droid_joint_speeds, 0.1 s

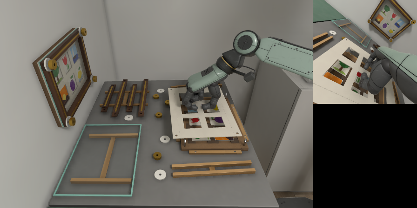R joints 41 2 96 25 -67 -42, 508 -244 838, 3 -1 -100, 100 -5 3, 6, tips 22 37 129, 25 71 131, 8 54 76, -13 52 68. Torso joints 747. Base. Camera 644 369 1306, 1 -81 -58, -100 1 -4

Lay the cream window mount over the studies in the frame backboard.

[0.02, -0.05, 0.03, 0.00, 0.02, 0.02, 1.00, 0.000, 0.000, 0.000, 0.000, 0.000, 0.000, 0.000, 0.000, 0.000, 0.000, 0.000, 0.000, 0.000, 0.000, 0.000, 0.00]
